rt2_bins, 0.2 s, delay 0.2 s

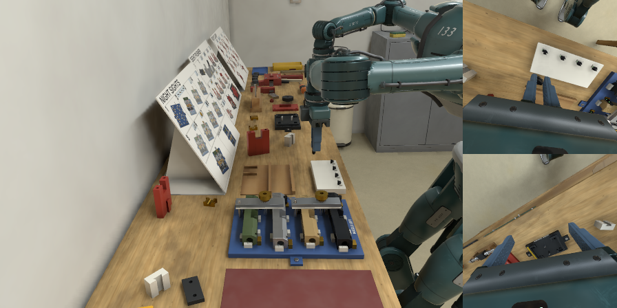R 390 -331 123, 0 0 -100, 15 99 0, 110. L 401 25 71, 1 0 -100, -21 98 0, 14. Base. Camera 387 1065 510, 22 -89 -41, -98 -21 -6

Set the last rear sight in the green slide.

0 128 128 128 128 128 128 0 147 168 128 132 127 125 255 128 128 128
